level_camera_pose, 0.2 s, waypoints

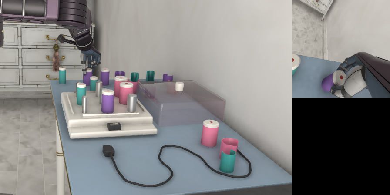R -204 363 1458, 1 100 0, 33 -1 94, 31, tips 13 16 105, 20 60 106, 6 60 105, -8 34 56, -18 32 50. Base. Camera 418, 2 30 95, 100 -7 0
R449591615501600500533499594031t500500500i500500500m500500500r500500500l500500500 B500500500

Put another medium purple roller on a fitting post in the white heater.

R449591615501600500533500594016i500498500m500498500
